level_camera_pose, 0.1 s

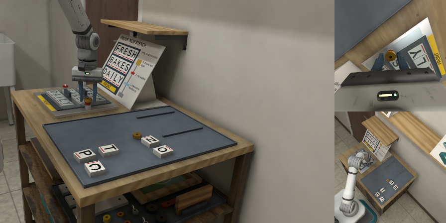R -279 377 1096, 0 100 0, -99 0 -11, 38. Base. Camera 434, 3 35 94, 100 -9 0
R430594524500600500401500489038 B500500500

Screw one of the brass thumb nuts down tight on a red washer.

R430594524500600501412500453038
